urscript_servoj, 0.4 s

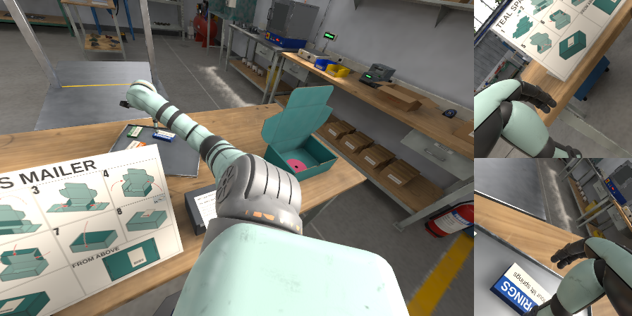R joints 33 53 10 75 51 -123 112, 490 -629 870, 0 0 -100, 3 -100 0, 73, tips 13 -3 105, 18 82 105, 3 83 105. L joints 16 82 -18 123 113 -46 -21, 416 254 885, 11 -18 -98, -49 85 -21, 62, tips 12 -2 104, 17 -76 105, 4 -77 106. Torso joints 210. Base. Head -76 42. Camera 100 -81 1335, 7 -72 -69, -96 -24 16
servoj([0.5712, 0.9201, 0.1765, 1.3058, 0.8966, -2.1453, 1.9573]) # right
rq_move(24) # right
set_thumb([0.013, -0.003, 0.105]) # right
set_index([0.018, 0.082, 0.105]) # right
set_middle([0.003, 0.083, 0.105]) # right
servoj([0.2775, 1.4372, -0.3109, 2.1422, 1.9729, -0.7991, -0.3654]) # left
rq_move(60) # left
set_thumb([0.012, -0.002, 0.104]) # left
set_index([0.017, -0.076, 0.105]) # left
set_middle([0.004, -0.077, 0.106]) # left
set_torso([0.210])
set_base([0.000, 0.000, 0.0000])
set_head([-1.3251, 0.7332])

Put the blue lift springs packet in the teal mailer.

servoj([0.5516, 0.9174, 0.1659, 1.3024, 0.8797, -2.1040, 1.9463]) # right
rq_move(29) # right
set_thumb([0.013, -0.002, 0.105]) # right
set_index([0.018, 0.081, 0.105]) # right
set_middle([0.003, 0.082, 0.105]) # right
rq_move(62) # left
set_index([0.017, -0.075, 0.105]) # left
set_base([0.000, 0.000, 0.0006])
